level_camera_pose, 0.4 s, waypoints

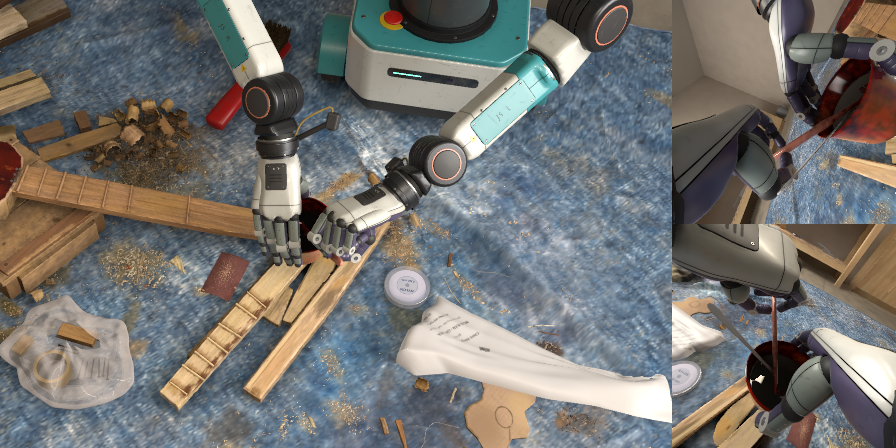R 21 1383 952, 26 97 -4, -14 0 -99, 93, tips 17 -7 122, 22 110 114, 5 102 123, -13 105 120, -28 101 98. L 67 1338 864, -29 76 -58, 86 47 19, 0, tips 18 -35 105, 19 -58 104, 7 -32 70, -8 -29 65, -17 -31 57. Camera 1551, 5 82 57, 100 -6 0
R505846488526597496486500401093t500500500i500500500m500500500r500500500l500500500 L517835466471576442586547519000t500500500i500500500m500500500r500500500l500500500

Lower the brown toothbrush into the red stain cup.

R505846488525597496486500401082t495521501i499479505m501488502r502489503 L517835466471576442586547519013t499511499i498487501m500498510r499499507l499500508
